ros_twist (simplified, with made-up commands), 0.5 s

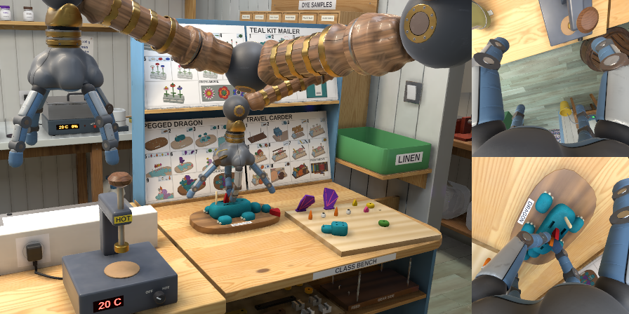R 753 -244 953, 2 -1 -100, 76 -65 2, 6, tips 0 -12 179, 136 0 165, 1 13 179, -136 0 165. L 675 449 1257, 0 0 -100, 0 -100 0, 195, tips 0 110 179, 110 0 179, 0 -110 179, -110 0 179. Base. Camera -66 1056 1490, 51 -82 -26, -84 -54 4

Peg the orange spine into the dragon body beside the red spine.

right_twist: {linear: {x: 0.001, y: -0.001, z: -0.009}, angular: {x: 0.00, y: 0.00, z: 0.00}}
right_gripper: {position: 0.008}
right_thumb: {thumb_x: 0.000, thumb_y: -0.010, thumb_z: 0.004}
right_index: {index_x: 0.000, index_y: 0.000, index_z: 0.000}
right_middle: {middle_x: -0.002, middle_y: 0.011, middle_z: 0.004}
right_ring: {ring_x: 0.000, ring_y: 0.000, ring_z: 0.000}
left_twist: {linear: {x: 0.000, y: 0.000, z: 0.000}, angular: {x: 0.00, y: 0.00, z: 0.00}}
left_gripper: {position: 0.195}
left_thumb: {thumb_x: 0.000, thumb_y: 0.000, thumb_z: 0.000}
left_index: {index_x: 0.000, index_y: 0.000, index_z: 0.000}
left_middle: {middle_x: 0.000, middle_y: 0.000, middle_z: 0.000}
left_ring: {ring_x: 0.000, ring_y: 0.000, ring_z: 0.000}
cmd_vel: {linear: {x: 0.000, y: 0.000}, angular: {z: 0.000}}
